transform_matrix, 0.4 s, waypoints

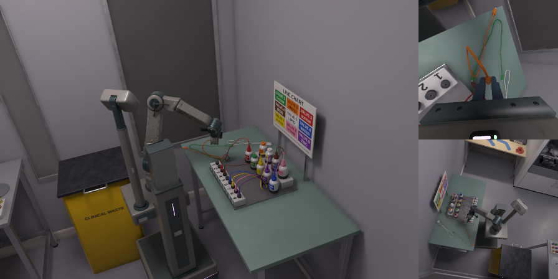R 25 -398 170, 53 -22 -82, 69 -46 56, 13. Base. Camera -1606 340 1295, 78 -33 -53, -44 -89 -9
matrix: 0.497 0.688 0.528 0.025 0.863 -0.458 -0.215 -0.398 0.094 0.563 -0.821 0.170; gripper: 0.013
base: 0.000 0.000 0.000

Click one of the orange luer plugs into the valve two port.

matrix: 0.653 0.476 0.589 -0.032 0.693 -0.689 -0.212 -0.364 0.304 0.547 -0.780 0.183; gripper: 0.000
